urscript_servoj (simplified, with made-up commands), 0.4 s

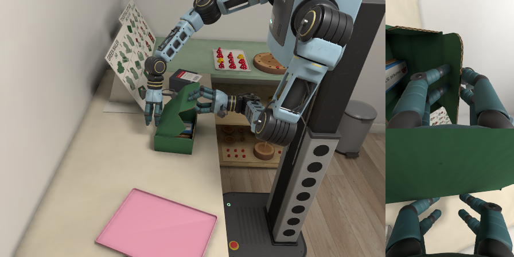R joints 69 16 -114 56 105 -41 -52, 519 -63 825, 3 31 -95, 8 95 32, 34, tips 18 -25 131, 19 25 131, -19 25 131, -19 -25 131. L joints 16 14 -94 88 -78 -86 -74, 371 -29 955, 100 -8 4, -4 0 100, 0, tips 19 8 130, 19 -5 129, -19 -6 128, -19 8 129. Torso joints 833. Base. Camera 403 960 1558, -3 -80 -60, -100 1 5
right: servoj([1.1983, 0.2828, -1.9817, 0.9847, 1.8330, -0.7207, -0.9039])
right: rq_move(177)
right: set_thumb([0.018, -0.025, 0.131])
right: set_index([0.019, 0.025, 0.131])
right: set_middle([-0.019, 0.025, 0.131])
right: set_ring([-0.019, -0.025, 0.131])
left: servoj([0.2762, 0.2377, -1.6450, 1.5357, -1.3610, -1.5008, -1.2832])
left: rq_move(255)
left: set_thumb([0.019, 0.008, 0.130])
left: set_index([0.019, -0.005, 0.129])
left: set_middle([-0.019, -0.006, 0.128])
left: set_ring([-0.019, 0.008, 0.129])
set_torso([0.833])
set_base([0.000, 0.000, 0.0000])

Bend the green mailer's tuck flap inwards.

right: servoj([1.1974, 0.2824, -1.9821, 0.9857, 1.8332, -0.7212, -0.9040])
right: rq_move(176)
right: set_thumb([0.019, -0.026, 0.131])
right: set_middle([-0.019, 0.024, 0.131])
left: servoj([0.2952, 0.1923, -1.6631, 1.3949, -1.4576, -1.5369, -1.1805])
left: set_thumb([0.019, -0.013, 0.119])
left: set_index([0.019, 0.021, 0.111])
left: set_middle([-0.019, 0.015, 0.117])
left: set_ring([-0.019, -0.015, 0.115])
